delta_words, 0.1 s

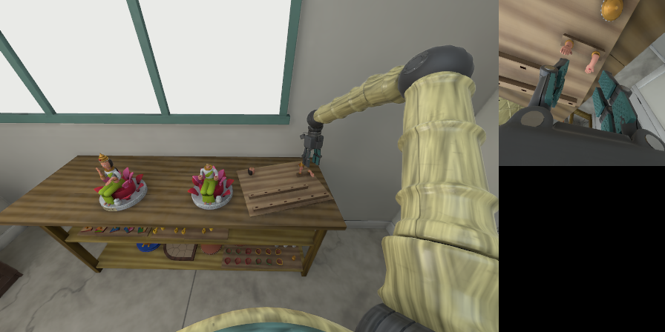R 333 580 785, 5 98 -17, 95 1 31, 50. Base. Head -19 38. Camera 701, 0 61 79, 100 0 0

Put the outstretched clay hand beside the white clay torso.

R right 15 down 12 away 4 cw 3 B500500500
